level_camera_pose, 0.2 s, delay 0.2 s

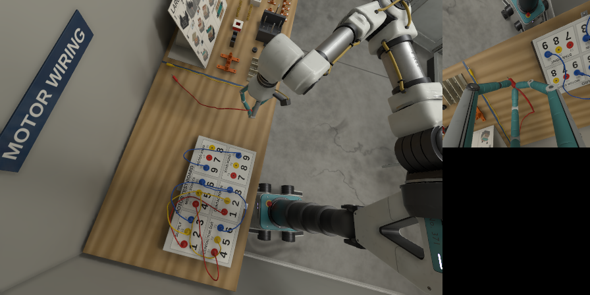R 183 662 315, 1 100 1, -93 2 -37, 10, tips 0 -20 200, 7 1 196, -7 1 196. Base. Camera 847, 11 96 24, 99 -12 0
R546666329501600501407502463010t500500500i500500500m500500500 B500500500

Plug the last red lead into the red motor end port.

R530662311468590471431457441009i487499495m514499495
